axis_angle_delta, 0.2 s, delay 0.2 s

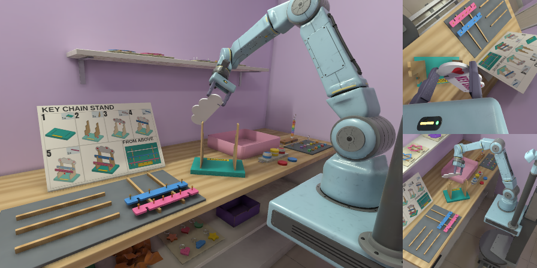R 529 125 1102, -19 66 -73, 47 71 52, 58. Base. Camera -99 691 1151, 74 -62 -24, -64 -77 3

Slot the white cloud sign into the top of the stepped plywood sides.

position: -3.3 -4.8 1.1; rotation: 0.84 -0.28 0.46 32.6; gripper: 4.9
base: 0.0 0.0 0.0
